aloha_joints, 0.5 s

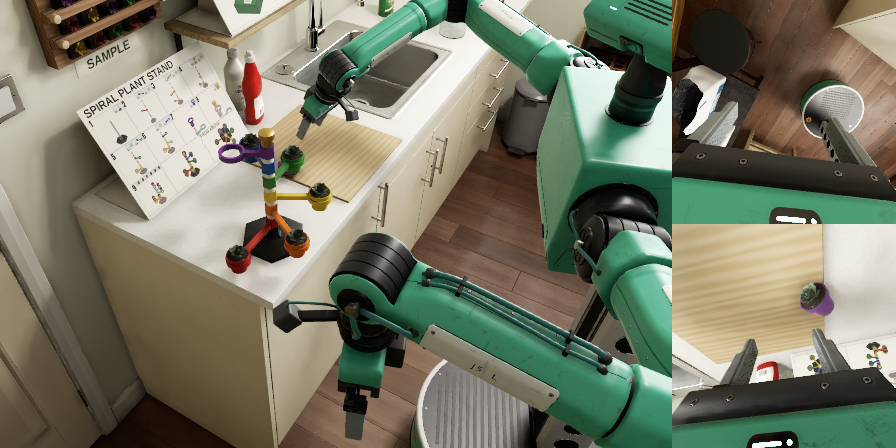R joints 106 45 -116 97 -104 68 -100, 687 -299 132, 36 -15 -92, 41 91 1, 68. L joints 6 107 9 104 111 -100 17, 436 547 335, 0 0 -100, 0 -100 0, 110. Torso joints 700. Base. Camera 415 933 979, 11 -72 -69, -98 -18 3
[0.098, 1.875, 0.165, 1.816, 1.934, -1.742, 0.289, 1.00, 1.844, 0.791, -2.021, 1.699, -1.821, 1.192, -1.745, 0.62, 0.700, 0.000, 0.000, 0.000]

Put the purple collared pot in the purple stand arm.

[0.099, 1.874, 0.164, 1.816, 1.934, -1.743, 0.288, 1.00, 1.733, 0.835, -2.076, 1.748, -2.140, 0.718, -2.103, 0.62, 0.700, 0.000, 0.000, 0.000]
